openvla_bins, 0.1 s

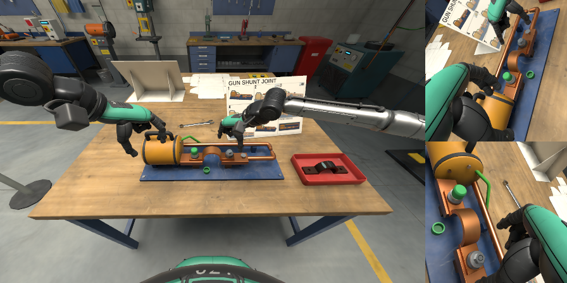R 61 2 526, 0 70 71, -70 -50 50, 59, tips 15 -4 124, 15 96 127, 6 43 74, -10 40 66, -21 39 60. L -171 8 376, 0 72 70, -70 50 -51, 60, tips 15 -9 124, 24 -84 126, 6 -84 125, -10 -40 66, -21 -39 60. Base. Head 0 42. Camera 521, 0 -71 -70

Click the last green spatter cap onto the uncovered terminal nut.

124 130 126 146 120 109 122 128 133 128 128 128 128 128 128 128 128 128 128 128 128 128 128 128 128 128 128 128 161 128 128 128 128 128 128 128 128 128 128 128 128 128 128 128 128 128 128 128 128
